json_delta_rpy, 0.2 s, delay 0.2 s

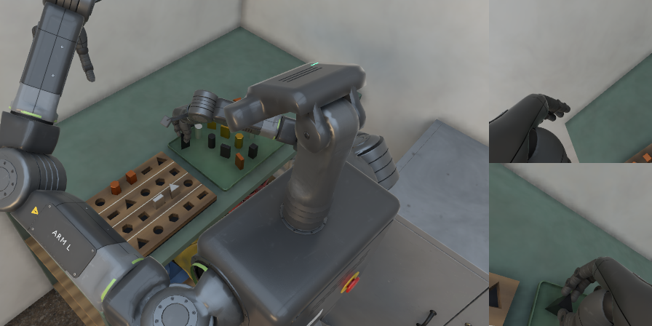R 577 -219 56, 0 0 -100, 98 -21 0, 16, tips 15 31 124, 24 63 125, 6 61 125, -10 40 66, -21 39 59. L 565 50 454, 0 0 -100, -100 0 0, 96, tips 15 12 123, 21 -106 124, 4 -106 125, -13 -107 122, -28 -104 102. Base. Camera -172 323 992, 44 -49 -75, -69 -72 7

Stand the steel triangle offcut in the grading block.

{"right": {"grip": 0.00, "thumb": {"thumb_x": 0.2, "thumb_y": 2.8, "thumb_z": -1.5}, "index": {"index_x": -0.1, "index_y": -2.1, "index_z": -1.2}, "middle": {"middle_x": 0.0, "middle_y": -2.1, "middle_z": -0.5}, "ring": {"ring_x": 0.0, "ring_y": 0.0, "ring_z": -1.1}, "little": {"little_x": 0.9, "little_y": 0.3, "little_z": -1.5}}}
